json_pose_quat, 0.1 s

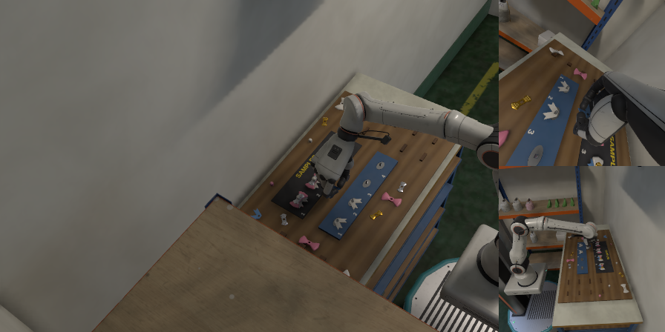R 593 157 905, -2 1 -100, 9 100 1, 0, tips 24 52 155, 26 82 157, 9 64 89, -14 60 80, -31 59 72. Base. Camera 72 996 2332, 45 -42 -79, -78 -62 -12
{"arm": {"position": [0.593, 0.157, 0.905], "rotation": [0.009, -0.045, -0.999, -0.004], "gripper": 0.000, "thumb": [0.024, 0.052, 0.155], "index": [0.026, 0.082, 0.157], "middle": [0.009, 0.064, 0.089], "ring": [-0.014, 0.060, 0.080], "little": [-0.031, 0.059, 0.072]}, "base": [0.000, 0.000, 0.000]}

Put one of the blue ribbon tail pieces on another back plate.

{"arm": {"position": [0.574, 0.127, 0.904], "rotation": [0.027, 0.029, -0.999, 0.002], "thumb": [0.025, 0.057, 0.152], "index": [0.027, 0.076, 0.154], "little": [-0.030, 0.059, 0.073]}}
